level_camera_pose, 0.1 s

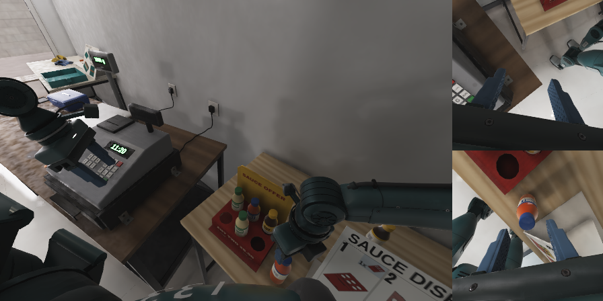R 152 456 171, -1 100 0, 93 0 37, 52. L -300 321 308, 33 94 7, 17 2 -98, 61. Base. Camera 627, 0 64 77, 100 0 0
R538614293499600500593500537052 L425580327533594507517502402061 B500500500

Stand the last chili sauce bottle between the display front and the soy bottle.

R538615293500600500593500537052
